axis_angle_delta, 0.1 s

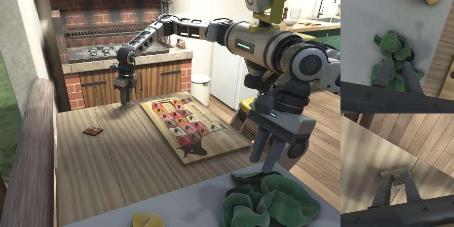R 506 -288 29, 8 -9 -99, -68 -73 1, 25. L 315 420 174, 25 4 -97, 15 -99 0, 25. Base. Camera 613 746 498, -26 -84 -47, -95 30 0

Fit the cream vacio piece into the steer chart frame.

right position: 0.0 0.0 -0.4
left position: 0.0 0.0 -0.1
base: 0.0 0.0 0.0
